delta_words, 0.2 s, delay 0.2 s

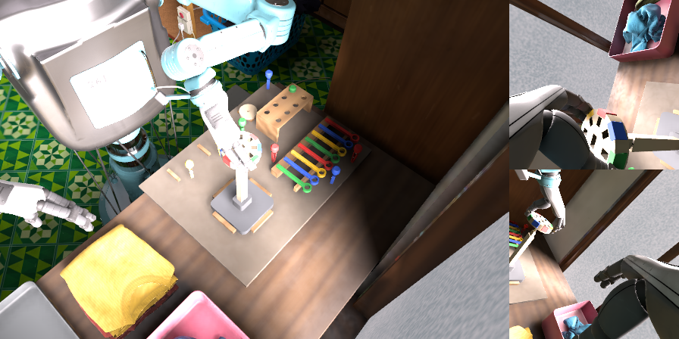R -327 638 285, 34 94 -4, 93 -34 -11, 96, tips 15 -12 123, 21 106 124, 4 106 125. L -24 701 483, 34 93 16, -41 -1 91, 81, tips 16 1 124, 21 -94 125, 4 -95 125. Base. Camera 991, 1 85 53, 100 -2 0

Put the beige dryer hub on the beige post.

R right 0m500500500 L down 20 close 15t500479501i500514501m500507500 B500500500
